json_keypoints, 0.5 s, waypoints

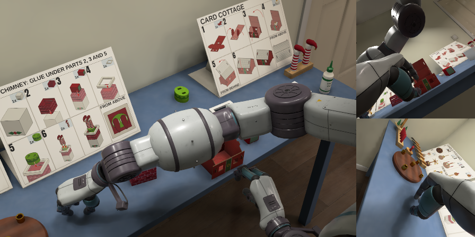R 782 381 30, 26 -6 -96, 50 86 8, 13, tips 21 34 154, 23 81 155, 9 55 93. L 550 -30 64, 82 -19 -54, -53 10 -84, 26, tips 21 -34 153, 30 -81 154, 5 -81 155. Base. Camera -2 645 1021, 60 -47 -64, -61 -79 0
{"right": {"points": [750.2, 388.0, 145.8, 773.3, 366.6, 28.9, 789.7, 394.9, 31.5], "thumb": [21.3, 34.5, 153.5], "index": [23.2, 80.8, 154.5], "middle": [8.6, 54.6, 93.2]}, "left": {"points": [451.3, -7.6, 128.6, 537.6, -27.5, 44.4, 562.1, -32.4, 83.4], "thumb": [20.8, -34.4, 152.8], "index": [29.9, -81.2, 154.3], "middle": [5.3, -81.2, 154.5]}, "base": [0.0, 0.0, 0.000]}

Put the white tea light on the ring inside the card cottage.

{"right": {"points": [752.3, 388.3, 167.2, 775.5, 367.0, 50.3, 791.8, 395.3, 52.9], "thumb": [21.1, 34.5, 153.5], "index": [23.1, 81.2, 154.6]}, "left": {"points": [451.2, -7.7, 128.3, 537.4, -27.6, 43.9, 562.1, -32.5, 83.1], "thumb": [20.9, -34.3, 152.8], "index": [29.8, -81.5, 154.4]}, "base": [0.1, -0.1, 0.000]}
